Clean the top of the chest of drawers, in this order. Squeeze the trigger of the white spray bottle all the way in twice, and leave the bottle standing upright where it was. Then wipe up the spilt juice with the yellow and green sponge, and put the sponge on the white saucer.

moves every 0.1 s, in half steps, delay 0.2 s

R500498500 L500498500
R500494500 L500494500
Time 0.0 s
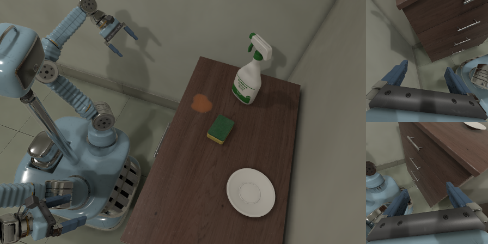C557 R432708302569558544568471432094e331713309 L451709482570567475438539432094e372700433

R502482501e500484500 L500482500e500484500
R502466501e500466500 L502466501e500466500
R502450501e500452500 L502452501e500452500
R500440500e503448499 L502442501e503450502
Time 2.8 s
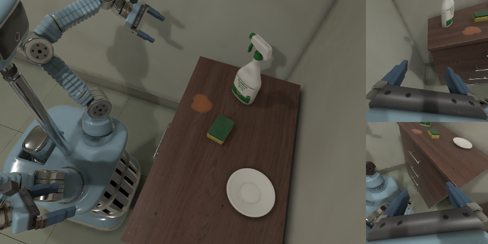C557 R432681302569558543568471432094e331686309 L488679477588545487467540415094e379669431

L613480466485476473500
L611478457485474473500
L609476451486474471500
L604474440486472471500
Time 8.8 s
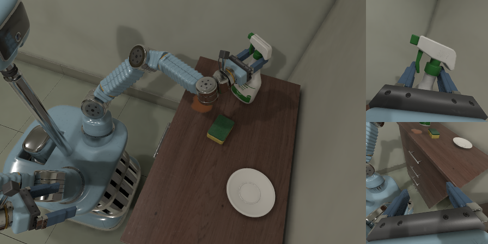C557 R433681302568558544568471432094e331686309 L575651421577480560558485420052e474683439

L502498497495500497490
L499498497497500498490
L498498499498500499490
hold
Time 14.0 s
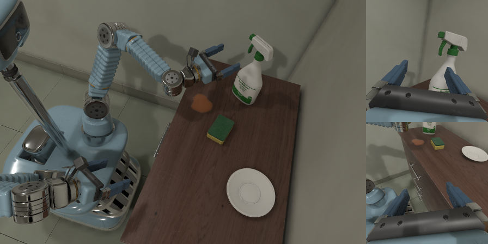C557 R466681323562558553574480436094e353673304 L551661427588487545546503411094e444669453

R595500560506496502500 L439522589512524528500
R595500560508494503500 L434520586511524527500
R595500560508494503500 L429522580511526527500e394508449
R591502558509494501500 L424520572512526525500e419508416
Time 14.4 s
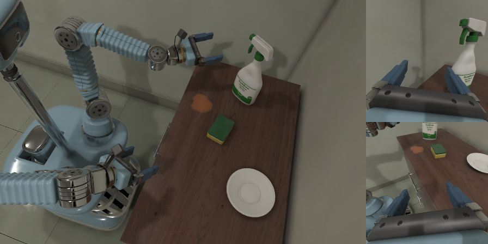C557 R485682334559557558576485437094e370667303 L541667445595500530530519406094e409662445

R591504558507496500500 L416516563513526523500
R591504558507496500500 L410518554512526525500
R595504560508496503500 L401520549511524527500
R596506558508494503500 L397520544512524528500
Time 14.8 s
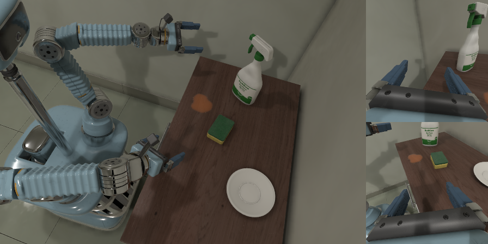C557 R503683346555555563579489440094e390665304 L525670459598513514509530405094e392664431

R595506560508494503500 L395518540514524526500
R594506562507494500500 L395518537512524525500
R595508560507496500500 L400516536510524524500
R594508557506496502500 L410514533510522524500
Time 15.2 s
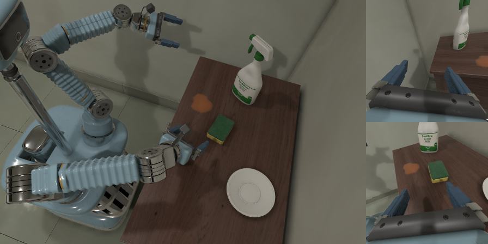C557 R522685357550554568582495443094e412667307 L505674468596529500488538408094e386666420

R588506555508496503500 L433510524509516518500e498500506
R580506550506496502500 L455506516505510513500
R560502536506498499500 L478502507
R537500523503498499500
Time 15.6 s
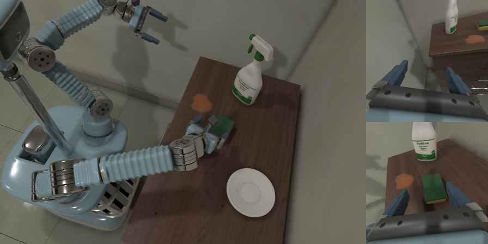C557 R540687369547552572584499446094e433675315 L489677473590542490472541413094e382667421

R518496510
R506498502
hold
R498496499501500498500
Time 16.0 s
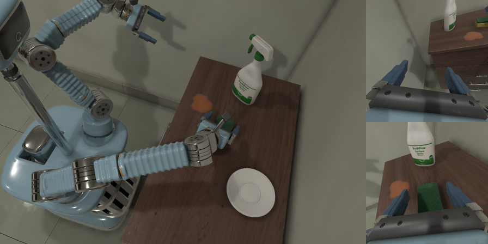C557 R548688373546551573585500447094e445682320 L487677474589544489470540414094e383667421

hold
L498498499
hold
R496496499
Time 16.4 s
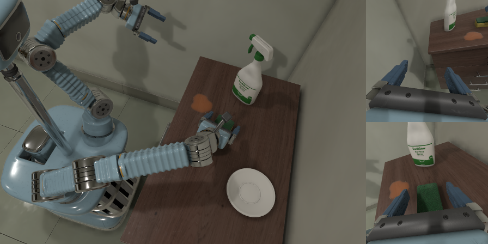C557 R548688373546550573585500447094e445682320 L487677474589544489470540414094e383667422

R496494499 L499498497
hold
R497496498
hold
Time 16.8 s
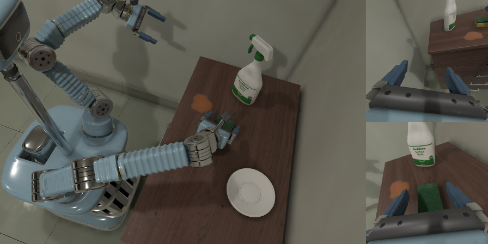C557 R547688373546550573585500447094e444682320 L487677474589544489470540414094e383667422

hold
hold
R501506503
R503516507500498500500
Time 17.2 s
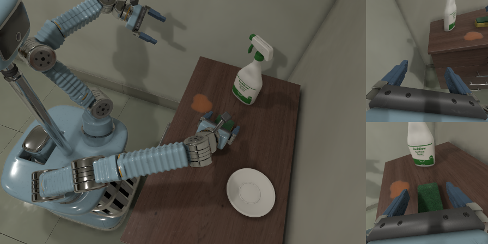C557 R547688373546550573585500447094e444682320 L487678474589544489470540414094e383667421

R503532509
R503542509
R501540506
R499530504
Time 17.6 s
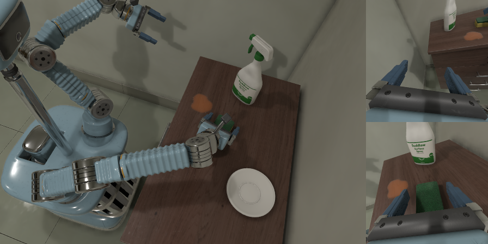C557 R548693374545550574585500448094e445682320 L487678474589544489470540414094e383667421

R499514502
hold
hold
R497498498500500500460
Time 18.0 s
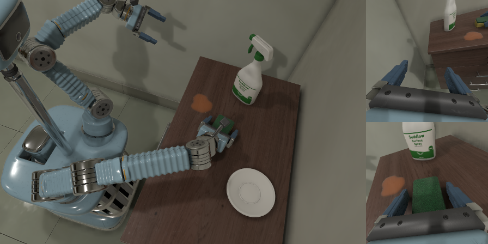C557 R549698375545550574585500448094e444682318 L487678474589544489470540414094e383667421

R498498499500500500460
R498496499500500500460
R497496501500500500471
hold
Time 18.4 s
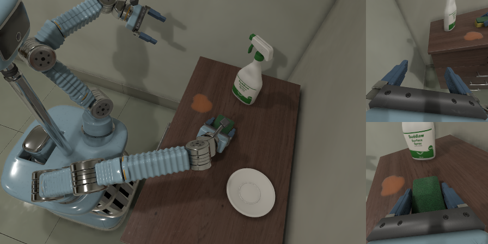C557 R549698375545550574585500448066e444682318 L487677474589544489470540414094e383667421

hold
hold
R498498499500500500496
hold
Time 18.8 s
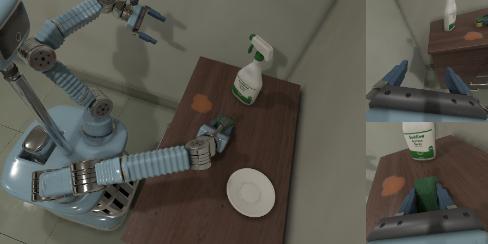C557 R548698375545550574585500448048e444682318 L487678474589544489470540414094e383667421

hold
R498488503
R496478509
R492470533
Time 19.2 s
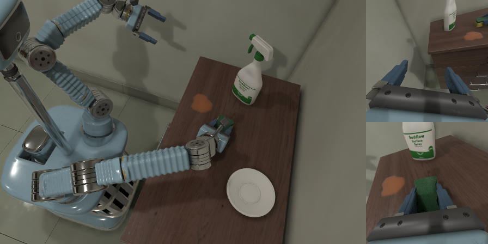C557 R548698375545550574585500448047e444682318 L487678474589544489470540414094e383667421

R486470556
R482480580
R480494586501502498500
R482514572
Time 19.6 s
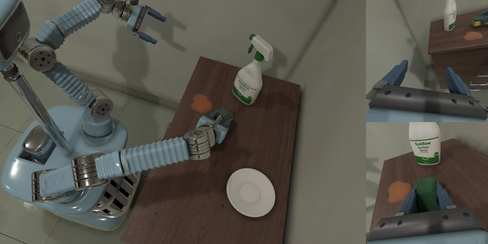C557 R547693383545550574585500448047e444681322 L487678474589544489470540414094e383667421

R485526550
R492528526500500500500
R495522514
R495512507
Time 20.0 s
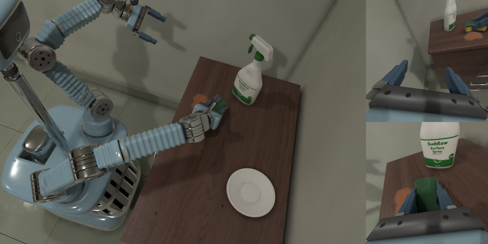C557 R544697396546550573585500447047e442679327 L487678474589544489470540414094e383667421

hold
hold
R499504502
hold
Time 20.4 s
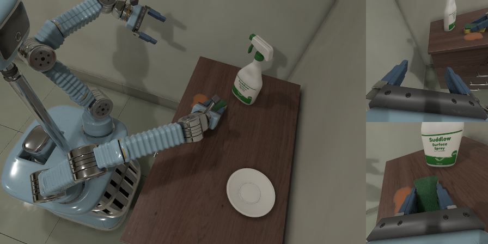C557 R544699397546550573585499447048e442679327 L487677474589544489470540414094e383667421

R492504504
R482502512
R464502524
R444502537
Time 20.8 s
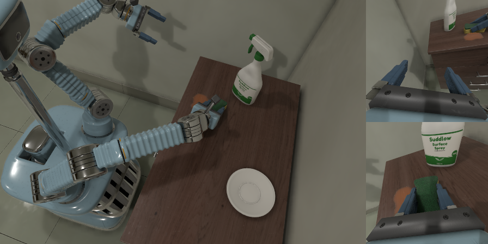C557 R543699397547549573585499447048e442679327 L487678474589544489470540414094e383667421

R428502545
R422502546
R424502547
R426502549
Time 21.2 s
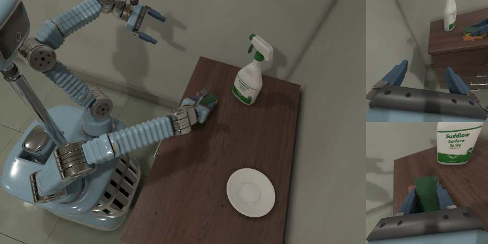C557 R533699404547549573584499446048e435674326 L487678474589544489470540414094e383667421

R450504541
R489502527
R529502503
R554502481
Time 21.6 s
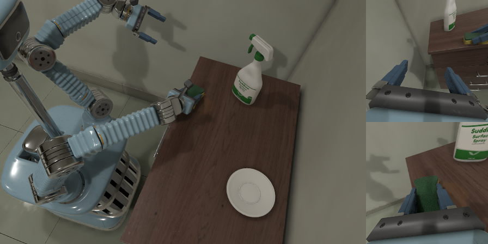C557 R522699412547549573584499446048e426669327 L487677474589544489470540414094e383667421

R570502461
R576502453
R577502448 L498496499
R573502450
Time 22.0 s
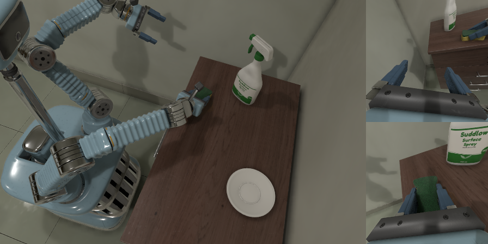C557 R532699408546550574585500447048e433673329 L487678474589544489470540414094e383667421

R565502455
R551502465
R533502477
hold
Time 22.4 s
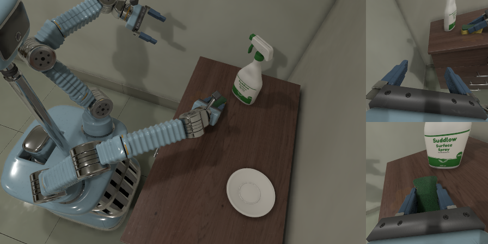C557 R545699400546550574585500447048e443680330 L487677474589544489470540414094e383667421

hold
hold
R502490489
R504476483
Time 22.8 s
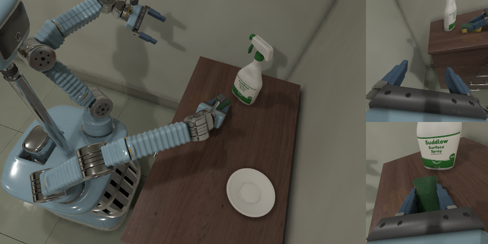C557 R548699398546550574585500447048e446683330 L487677474589544489470540414094e383667421

R509450470500502500500
R509432455500506500500
R516440426500516500500
R525464403500526500500
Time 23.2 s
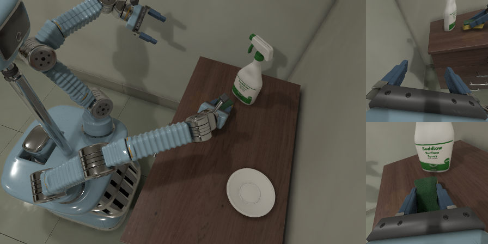C557 R550693394546550573584500446047e447683331 L487677474589544489470540414094e383667421

R532484386500536500500
R532494382500540500500
R530500382498540499500
R531502381498540499500
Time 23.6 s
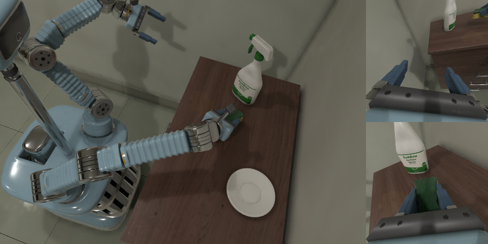C557 R555687375559550563573501431047e446682327 L487677474589544489470540414094e383667421

R532500379500542500500
R531500381500542500500
R529500379500540500500
R528500381498540499500
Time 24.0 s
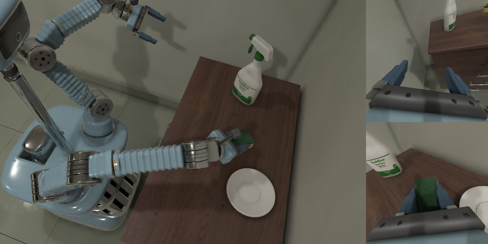C557 R562688352574550545551501414047e441679322 L487677474589544489470540414094e383667421

R528500381498540499500
R526502387498540499500
R521512405500530500500
R515520428500522500500
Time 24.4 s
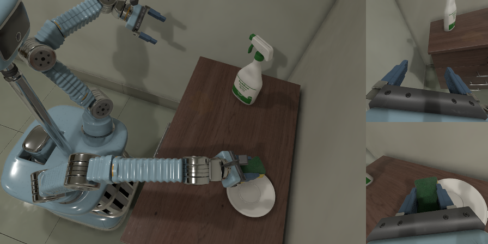C557 R567689328583550523527500404047e441679320 L487677474589544489470540414094e383667421

R509526455
R504522473
R500514490
hold
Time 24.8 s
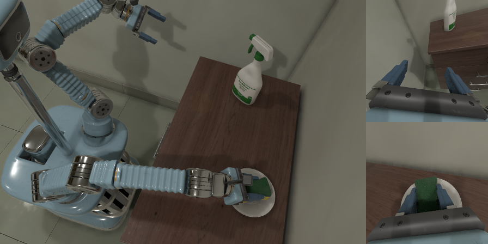C557 R570693315586550512514500401047e443681319 L487677474589544489470540414094e383667421

hold
hold
hold
hold
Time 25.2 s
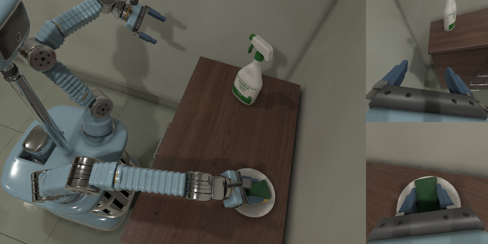C557 R571695315586550512514500401047e442681318 L487677474589544489470540414094e383667421

hold
R500496500
hold
hold
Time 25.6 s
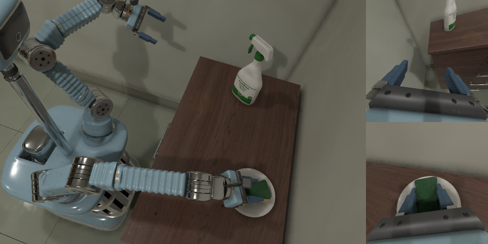C557 R571695315586550512514500401047e442681318 L487677474589544489470540414094e383667421

R497496501
hold
hold
R498498499500500500531
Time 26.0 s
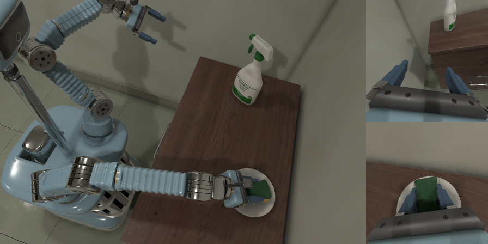C557 R571694315586550512514500401047e443681318 L487677474589544489470540414094e383667421

hold
hold
R497496501
hold
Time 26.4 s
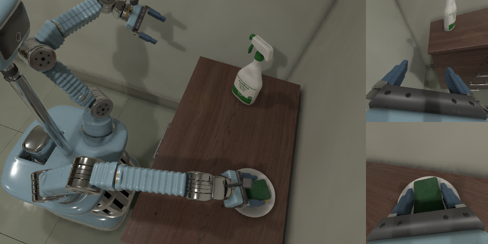C557 R571695315585550512514500401075e443681318 L487677474589544489470540414094e383667421

hold
R493492500
R484482499
R466468496501500498506
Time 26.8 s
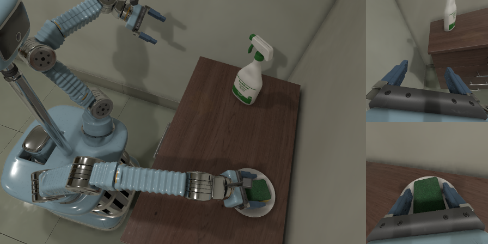C557 R571695315585550512514500401078e443681318 L487677474589544489470540414094e383667421

R446454494
R424444494500500500510
R408442500
R401446500500500500504
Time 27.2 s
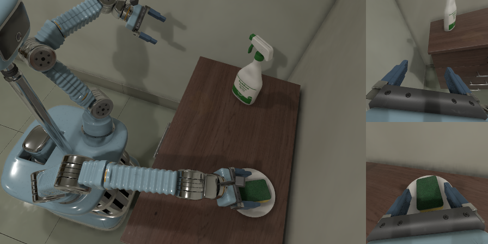C557 R563688314586550512514500401088e437676317 L487677474589544489470540414094e383667421

R400450502
R414460502
R439472504499500502500
R467484502
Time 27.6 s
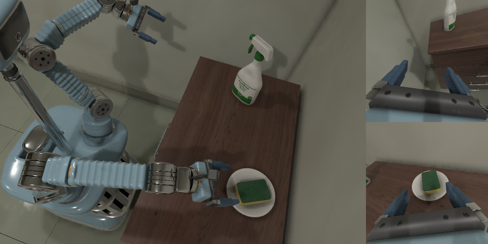C557 R544678314586549512514500401093e418667315 L487677474589544489470540414094e383667422

R487492501
hold
R498496499
hold
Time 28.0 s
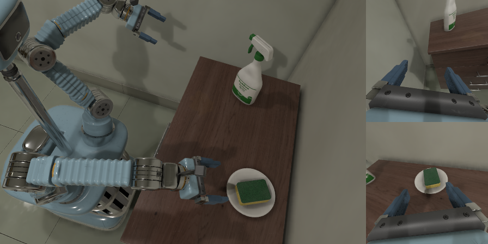C557 R538676315586550512514500401093e410665314 L487677474589544489470540414094e383667421

hold
hold
hold
hold
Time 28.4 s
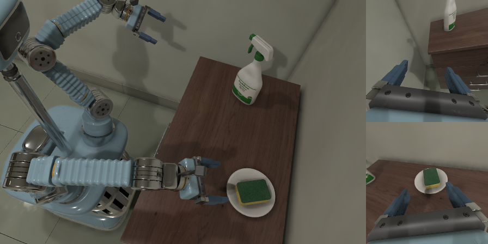C557 R538676315586550512514500401093e411665314 L487677474589544489470540414094e383667421

hold
hold
hold
hold
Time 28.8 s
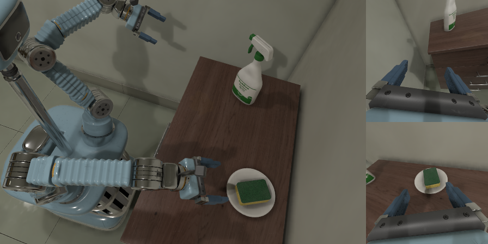C557 R538676315586550512514500401093e411665314 L487677474589544489470540414094e383667421

hold
hold
hold
hold
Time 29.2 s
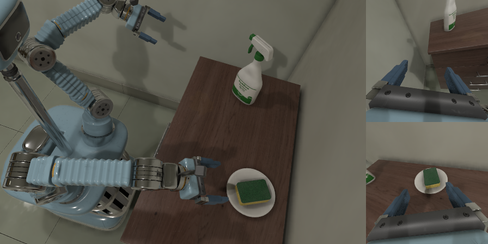C557 R538676315586550512514500401093e411665314 L487677474589544489470540414094e383667421

hold
hold
hold
hold
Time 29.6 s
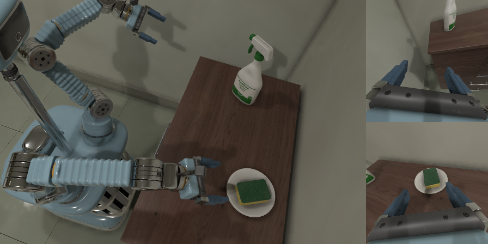C557 R538676315586550512514500401093e411665314 L487677474589544489470540414094e383667421

done
